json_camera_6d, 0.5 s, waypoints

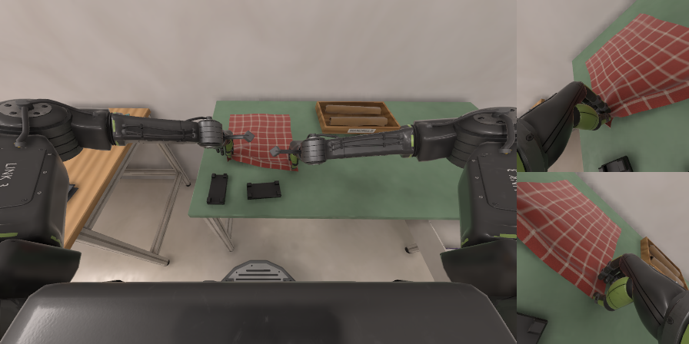R 134 -38 676, 0 54 84, 1 -84 54, 27, tips 15 26 124, 21 68 126, 4 68 125, -12 69 122, -27 70 109. L -112 -73 672, 0 57 82, 0 82 -57, 0, tips 16 -40 125, 23 -51 126, 4 -48 125, -13 -47 122, -28 -49 109. Base. Head 0 55. Camera 1405, 0 -57 -82
{"right": {"position": [0.134, -0.038, 0.676], "rotation": [-1.000, -0.012, 0.004, 0.012, -0.840, 0.542], "gripper": 0.027, "thumb": [0.015, 0.026, 0.124], "index": [0.021, 0.068, 0.126], "middle": [0.004, 0.068, 0.125], "ring": [-0.012, 0.069, 0.122], "little": [-0.027, 0.070, 0.109]}, "left": {"position": [-0.112, -0.073, 0.672], "rotation": [1.000, -0.003, 0.001, 0.004, 0.819, -0.574], "gripper": 0.000, "thumb": [0.016, -0.040, 0.125], "index": [0.023, -0.051, 0.126], "middle": [0.004, -0.048, 0.125], "ring": [-0.013, -0.047, 0.122], "little": [-0.028, -0.049, 0.109]}, "base": [0.000, 0.000, 0.000], "head": [-0.001, 0.959]}

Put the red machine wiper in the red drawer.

{"right": {"position": [0.133, -0.033, 0.685], "rotation": [-1.000, -0.012, 0.004, 0.012, -0.838, 0.545], "gripper": 0.027, "thumb": [0.015, 0.026, 0.124], "index": [0.021, 0.068, 0.126], "middle": [0.004, 0.067, 0.125], "ring": [-0.012, 0.069, 0.122], "little": [-0.027, 0.070, 0.109]}, "left": {"position": [-0.112, -0.073, 0.672], "rotation": [1.000, 0.001, 0.006, 0.003, 0.818, -0.576], "gripper": 0.000, "thumb": [0.019, -0.072, 0.109], "index": [0.019, -0.033, 0.117], "middle": [0.005, -0.041, 0.120], "ring": [-0.013, -0.048, 0.122], "little": [-0.027, -0.050, 0.109]}, "base": [0.000, 0.000, 0.000], "head": [-0.001, 0.958]}
